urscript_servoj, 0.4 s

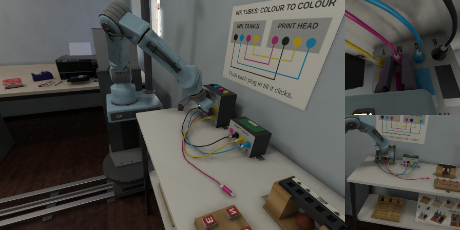R joints 7 47 52 108 -31 28 -48, 492 328 54, -1 50 -87, -100 0 1, 18. Torso joints 438. Camera 1091 -53 388, -84 30 -46, 33 94 2
servoj([0.1222, 0.8269, 0.9088, 1.8820, -0.5378, 0.4890, -0.8310])
rq_move(193)
set_torso([0.438])

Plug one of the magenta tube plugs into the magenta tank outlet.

servoj([0.1813, 0.7902, 0.9465, 1.8854, -0.5206, 0.5337, -0.8531])
